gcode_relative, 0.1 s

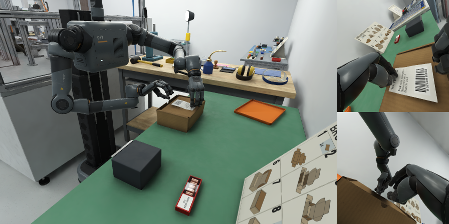R 489 22 937, 91 8 -41, 41 3 91, 16, tips 16 31 123, 25 63 124, 6 63 125, -14 63 121. L 618 38 912, 10 -12 -99, -63 76 -15, 0, tips 15 -46 121, 24 -51 125, 6 -50 123, -13 -51 121. Base. Camera 949 -727 1275, -47 76 -44, 84 54 3

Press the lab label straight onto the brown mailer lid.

T1 G91 G1 X0.4 Y0.1 Z0.0 A0.0 B0.0 C0.0 S16.0
T2 G91 G1 X-0.1 Y-0.6 Z0.0 A0.0 B0.0 C0.0 S0.6
